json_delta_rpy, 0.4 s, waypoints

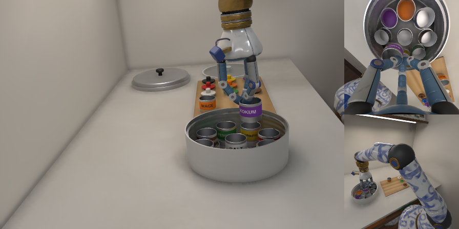R 499 291 119, -5 6 -100, 51 -86 -8, 0, tips 0 -9 146, 3 4 145, -4 5 144. Base. Camera 547 1025 388, 13 -92 -37, -99 -10 -10

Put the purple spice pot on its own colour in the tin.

{"arm": {"position": {"x": 12.5, "y": 79.5, "z": -0.7}, "rotation": {"roll": 0.3, "pitch": -0.1, "yaw": -5.7}, "grip": 0.03, "thumb": {"thumb_x": 0.0, "thumb_y": 15.6, "thumb_z": -9.2}, "index": {"index_x": -14.2, "index_y": -11.0, "index_z": -12.0}, "middle": {"middle_x": 13.1, "middle_y": -9.9, "middle_z": -10.0}}, "base": {"forward": 0.0, "left": 0.2, "turn_left": 0.0}}
